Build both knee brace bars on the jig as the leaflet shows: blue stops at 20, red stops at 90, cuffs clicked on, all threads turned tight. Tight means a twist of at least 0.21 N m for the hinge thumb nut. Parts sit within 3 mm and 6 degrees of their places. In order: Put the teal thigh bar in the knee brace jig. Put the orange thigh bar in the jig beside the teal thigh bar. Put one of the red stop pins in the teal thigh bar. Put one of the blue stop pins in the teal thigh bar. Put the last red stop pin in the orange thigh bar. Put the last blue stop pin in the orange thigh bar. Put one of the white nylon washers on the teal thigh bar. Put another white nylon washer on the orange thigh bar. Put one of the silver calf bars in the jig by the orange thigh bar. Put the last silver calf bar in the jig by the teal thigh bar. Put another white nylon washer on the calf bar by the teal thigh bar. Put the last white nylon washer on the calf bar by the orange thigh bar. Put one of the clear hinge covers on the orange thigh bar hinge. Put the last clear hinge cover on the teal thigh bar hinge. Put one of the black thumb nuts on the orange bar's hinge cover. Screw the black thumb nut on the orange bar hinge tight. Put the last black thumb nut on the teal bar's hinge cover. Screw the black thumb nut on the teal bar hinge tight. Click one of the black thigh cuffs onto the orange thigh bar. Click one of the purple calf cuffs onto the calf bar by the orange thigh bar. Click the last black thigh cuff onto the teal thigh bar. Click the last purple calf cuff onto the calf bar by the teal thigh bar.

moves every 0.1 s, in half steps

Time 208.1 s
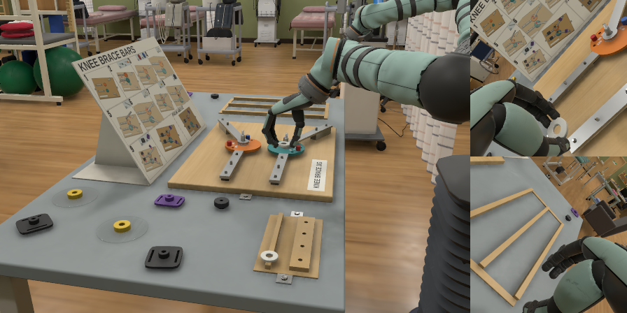C522 R587575636500600500402500522042t513512605i518567605m503567605e682515621 L530579479498600500598502478022t513479605i520445605m505445605e578533400

L518500604e449498590
L518500602e458490594
L518498602500500500500e463496598
L519496600
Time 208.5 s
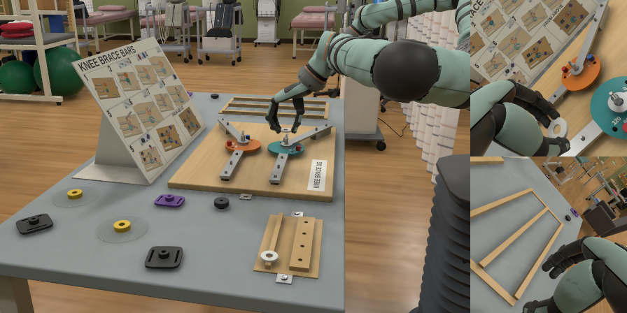C522 R587575636500600500402500522042t513512605i518567605m503567605e682515622 L533580503500600499598500478022t513479605i520445605m505445605e568531420

L516498593
L511498573502500501500
L509498550
L506496524
